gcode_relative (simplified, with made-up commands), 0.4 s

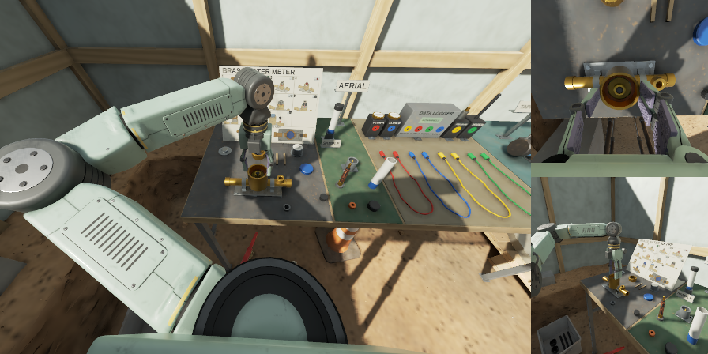R 627 47 108, 0 0 -100, -3 -100 0, 63. Camera 233 3 521, 65 3 -76, 4 -100 0

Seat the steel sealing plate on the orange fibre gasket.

G91 G1 X26.8 Y22.8 Z8.5 A0.0 B0.0 C0.5 S53.2
